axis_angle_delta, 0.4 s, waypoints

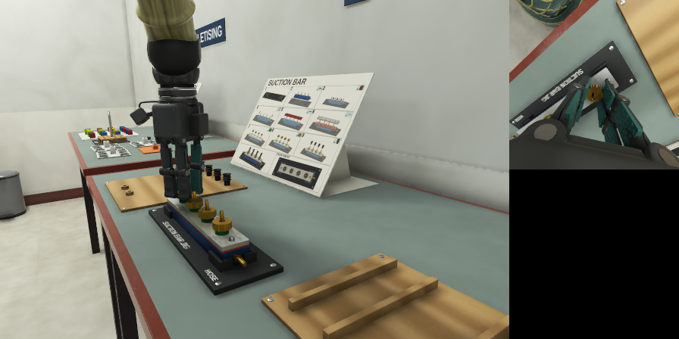R 659 -129 849, -1 0 -100, 85 52 -1, 24. Camera 422 -679 1019, 57 79 -24, 81 -59 -2

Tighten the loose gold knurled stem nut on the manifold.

position: 0.0 0.1 0.1; rotation: -0.02 0.00 -1.00 48.0; gripper: 3.5
